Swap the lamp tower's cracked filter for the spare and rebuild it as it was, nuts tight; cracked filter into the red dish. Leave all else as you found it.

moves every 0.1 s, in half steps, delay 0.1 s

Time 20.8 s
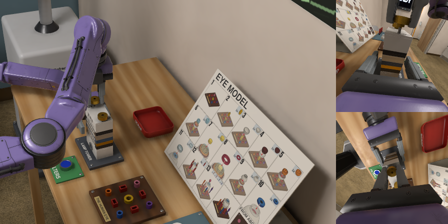C537 R464708535500600500597500525026e445680457 L465730532542507410410500457074e359724595

R542486436500620500500e518464433
R551494425500636500500e519462425 L503500497
R553498418499644501500e515462420 L508506482
R555500417499646501500e510460424 L515510463
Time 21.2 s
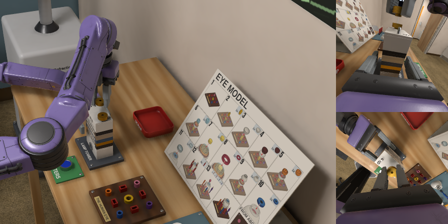C537 R470706525500600500593500463026e448674447 L465730532542507410410500457074e359725594

R551506422500648500500e507466427 L520514450
R547516429500648500500e504472435 L524514446
R539532441500648500500e502480445 L523512450
R534546454500648500500e501486456 L519508459
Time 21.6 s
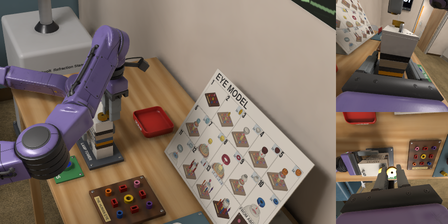C537 R478707513500600500537500407026e449670436 L468732525542507410409500458074e363726591

R526562466500648500500e502496466 L513504472
R520574477500648500500e502498475 L505502485500500500460
R517586483500648500500e501504480 L502500496500500500460
R515594487500644500500e502506490 L499500499500500500460
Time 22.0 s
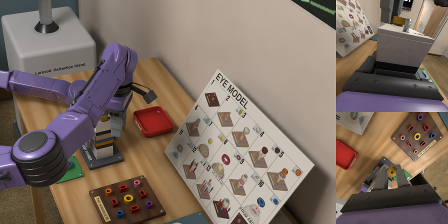C537 R483717508500600500459500409026e449669431 L470733520542507410409500457054e365727589

R511606488500620500500e505518493 L499500499500500500490
R508618491500590500500e506532495 L499500499500500500490
R505616493500554500500e507542496 L499500499500500500490
R502606496
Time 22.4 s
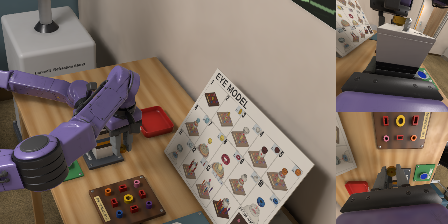C537 R485734506500600500413499451026e450673430 L470733520542507410409500457054e365727589

R500582500
R497562500
R499536501
R500518500501500499511
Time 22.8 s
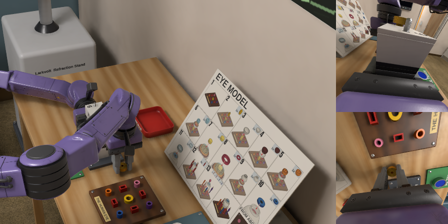C537 R485747506500600500409499458026e451678431 L470733520543507410410500457054e365727589

hold
hold
hold
R499496499
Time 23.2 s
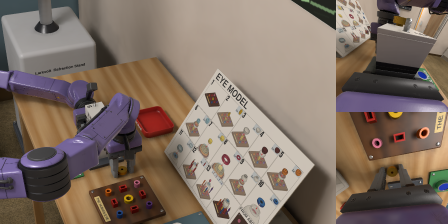C537 R485749506500600500409500458037e451678431 L470733520543507410410500457054e365727589

R499476499
R499452499
R500418500500502500503e495466494
R499392501500508500500e493452501
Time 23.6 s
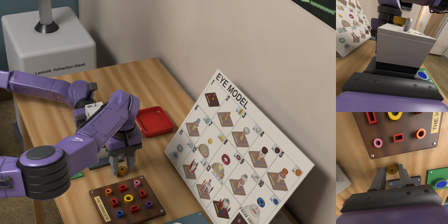C537 R485743506500600500409500458040e451675430 L470733520543507410410500457054e365727589

R496378504500538500500e487438503
R491376508499572501500e481426512
R488386511499606501500e476420518
R486396515499626501500e472420522
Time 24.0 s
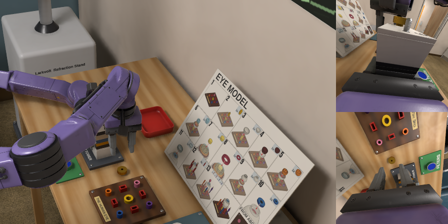C537 R484724507500600500401500487040e448665431 L470733520543507410410500457054e365727589

R486406515500636500500e470424524
R484416515500640500500e466426525
R481430517500642500500e464432526
R478444520500642500500e463438530
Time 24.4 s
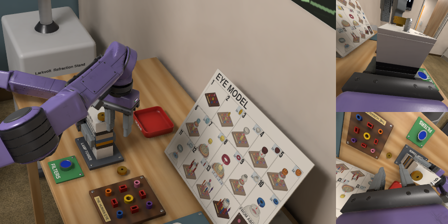C537 R482710510500600500418500558040e443653435 L470733520543507410410500457054e365727589

R476460524500642500500e463444533
R473472527500642500500e462450536
R473482527500642500500e461454537
R470490529500644500500e459458539
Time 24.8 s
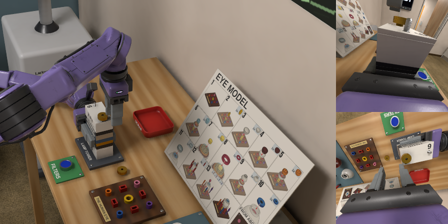C537 R477705514500600500482500598040e437645440 L470733520543507410410500457054e365727589

R470496529500644500500e459460541
R470498529500642500500e458464543
R471502528500638500500e458468543
R474508525500630500500e459472541
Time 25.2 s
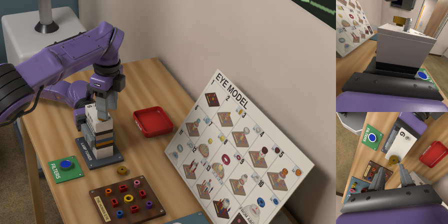C537 R473705518500600500556500583040e430639447 L470733520543507410410500457054e365727589

R482514519500608500500e468480534
R488518511500582500500e477488523
R496516504500550500500
hold
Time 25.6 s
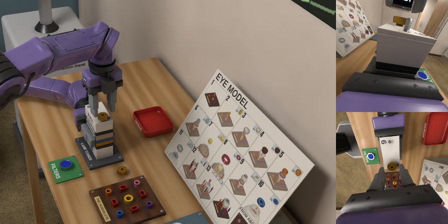C537 R470707521500600500589501545040e426636451 L470733520543507410410500457054e365727589

hold
hold
hold
R497510500501506499500 L500500500
R497520500501512499500 L500500500500500500500
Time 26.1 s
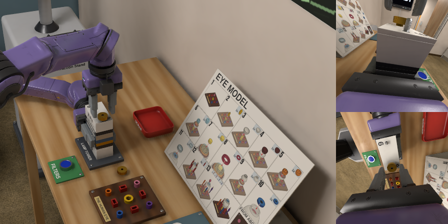C537 R470708521500600500591500541040e426636451 L470733520543507410410500457054e365727589

R497528500500516500500
R500526500500516500500
R500520500
R500510500500506500474
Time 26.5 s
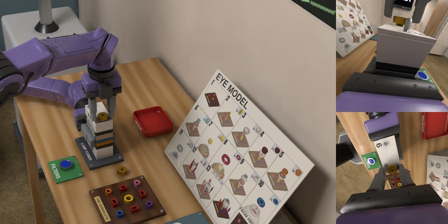C537 R470712521500600500594500534040e426636452 L471733520543507410410500457054e365727589

hold
hold
hold
R499500499500492500500
R497500500500450500500
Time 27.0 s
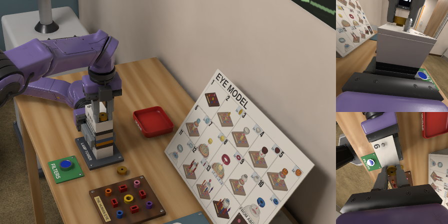C537 R470712521500600500595500532026e426636453 L471733520543507410410500457054e365727589

R497500500500402500500e528518478
R497500500500362500500
R497500500500344500500e545534466
R497500500500336500500
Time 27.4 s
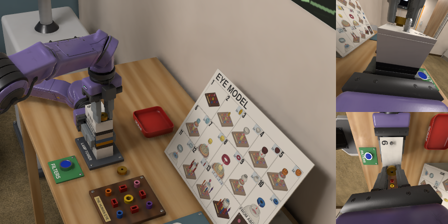C537 R470712521500600500568500574026e430640449 L471733520543507410410500457054e365727589

R496500498500334500500e546542467
R496500498499334501500
R496500498499342501510
R497500497499384501503
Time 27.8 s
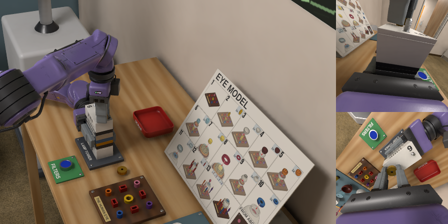C537 R471712521501600500486500599026e437646445 L471733520543507410410500457054e365727589

R501500499500432503500
R515500505e512520505
R519500507e509518510
R491500487500498500500e504498483
